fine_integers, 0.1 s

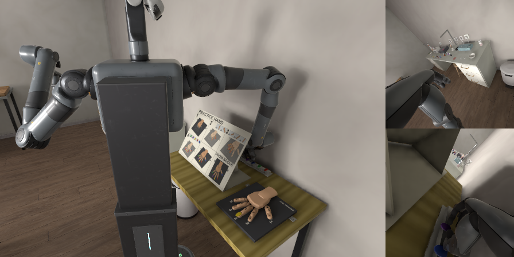R 321 -551 23, 7 -11 -99, 92 38 3, 3, tips 17 31 108, 25 57 109, 6 44 75, -13 40 67. L 374 450 440, 0 0 -100, -100 0 0, 96, tips 17 13 122, 29 -106 123, 6 -107 125, -18 -107 121. Base. Camera -716 -105 716, 91 -9 -42, -10 -99 0
32087,-55079,2291,16817,25061,-747,275,1681,3095,10780,2479,5653,10945,560,4389,7459,-1309,4006,6661,37352,45045,44038,22206,-22212,3,9600,1686,1264,12196,2906,-10597,12349,560,-10690,12459,-1799,-10703,12099,0,0,0

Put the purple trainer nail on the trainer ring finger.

32072,-55110,2202,16818,25065,-752,0,1788,3496,10568,2480,5364,10686,560,4389,7209,-1309,4006,6461,37356,45023,44039,22205,-22211,2,9600,1686,1263,12196,2906,-10597,12349,560,-10690,12459,-1799,-10703,12099,0,0,1
